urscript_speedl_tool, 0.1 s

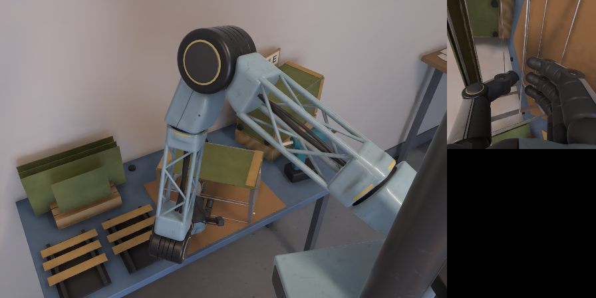R -47 907 833, 21 37 90, -8 93 -36, 13, tips 0 -18 174, 30 18 177, 0 18 177, -30 18 177. Base. Camera 986, 2 65 76, 100 -3 0

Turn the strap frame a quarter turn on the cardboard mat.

speedl(in_tool([0.000, 0.000, 0.000, 0.00, 0.00, 0.00]), a=5)
rq_move(240)
set_thumb([0.000, 0.018, 0.004])
set_index([0.000, 0.000, 0.000])
set_middle([0.000, 0.000, 0.000])
set_ring([0.000, 0.000, 0.000])
set_base([0.000, 0.000, 0.00])
